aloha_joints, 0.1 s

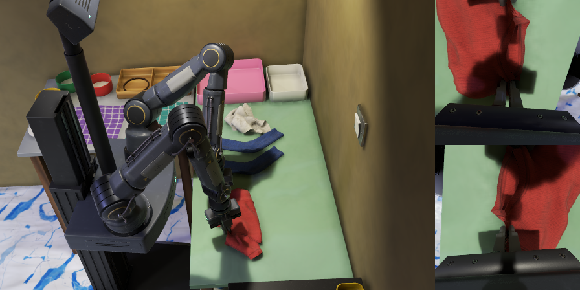R joints -29 53 -17 122 -33 8 -67, 373 -85 17, 9 5 -99, 88 47 10, 4. L joints -9 55 15 127 -94 32 27, 340 58 19, 13 -3 -99, -98 -13 -12, 6. Torso joints 536. Base. Camera 527 -1093 1368, -12 72 -68, 99 11 -6
[-0.153, 0.951, 0.266, 2.214, -1.637, 0.558, 0.478, 0.05, -0.506, 0.926, -0.292, 2.127, -0.575, 0.140, -1.177, 0.04, 0.536, 0.000, 0.000, 0.000]

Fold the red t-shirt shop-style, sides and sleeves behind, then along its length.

[-0.151, 0.955, 0.264, 2.208, -1.635, 0.557, 0.472, 0.00, -0.499, 0.931, -0.287, 2.117, -0.576, 0.146, -1.179, 0.00, 0.536, 0.000, 0.000, 0.000]
